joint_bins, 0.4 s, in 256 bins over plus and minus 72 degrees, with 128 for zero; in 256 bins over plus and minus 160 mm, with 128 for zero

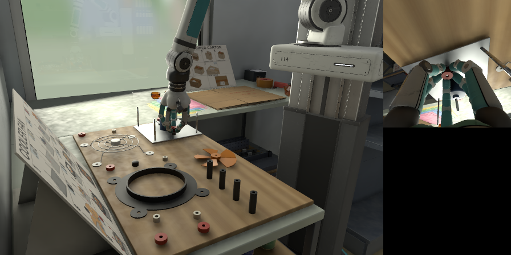R joints 44 47 115 -33 16 76, 373 -355 871, -5 -17 -98, 3 -99 17, 23, tips 0 -19 147, 20 -7 147, 12 16 147, -13 15 147, -18 -6 147. Torso joints 809. Base. Camera 1072 445 1243, -66 -67 -33, -71 70 1

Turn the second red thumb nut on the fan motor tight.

128 128 128 128 128 128 7 128 141 121 110 133 117 117 114 116 138 113 117 146 134 117 128 128 128 128
